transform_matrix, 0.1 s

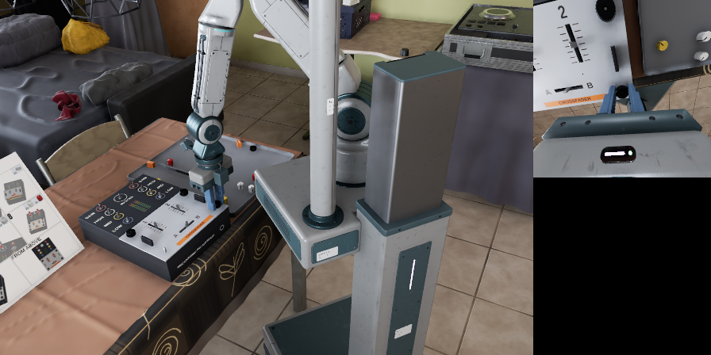R 201 319 93, 0 0 -100, 50 -87 0, 22. Base. Camera -800 528 842, 78 -28 -56, -37 -93 -6
matrix: 0.865 0.501 0.000 0.201 0.501 -0.865 -0.001 0.319 0.000 0.001 -1.000 0.093; gripper: 0.022
base: 0.000 0.000 0.000

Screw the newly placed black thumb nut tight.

matrix: 0.999 0.046 0.007 0.201 0.046 -0.999 0.004 0.320 0.007 -0.003 -1.000 0.094; gripper: 0.000
